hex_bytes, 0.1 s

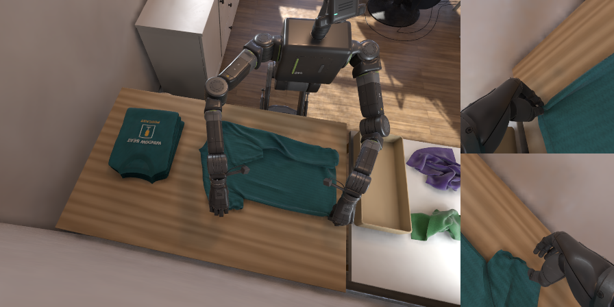R -37 986 204, 0 100 0, 4 0 -100, 34, tips 15 22 124, 21 71 125, 4 72 125, -13 72 121, -28 74 109. L 424 1046 159, 0 100 0, 26 0 97, 0, tips 15 -41 125, 21 -53 127, 2 -50 127, -12 -47 122, -28 -49 110. Base. Camera 1070, -1 92 40, 100 1 0

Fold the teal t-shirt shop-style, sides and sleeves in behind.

7CE7F07DC7FF802822A4D800800800800800800800800800800800800800800800800800800800800800FFF800800800800800800800800800800800800800800800800800800
